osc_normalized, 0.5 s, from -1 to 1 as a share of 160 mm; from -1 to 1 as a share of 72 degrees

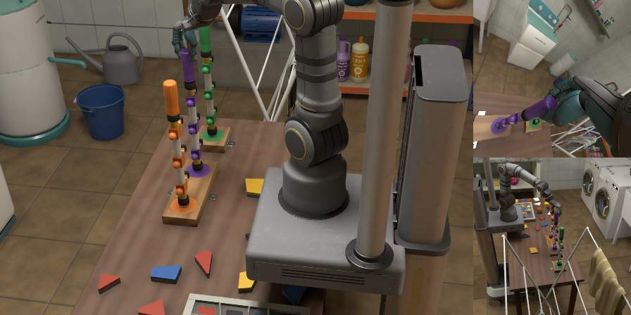R 390 -274 370, 0 0 -100, 79 -62 0, 21, tips 13 23 104, 21 56 106, 5 56 105. Base. Camera -20 1079 1069, 18 -79 -58, -98 -19 -4

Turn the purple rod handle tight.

[0.004, -0.001, 0.000, 0.001, -0.007, -0.738, 0.85, 0.000, -0.025, 0.012, 0.001, 0.004, 0.006, 0.002, 0.011, 0.002, 0.000, 0.000, 0.000]
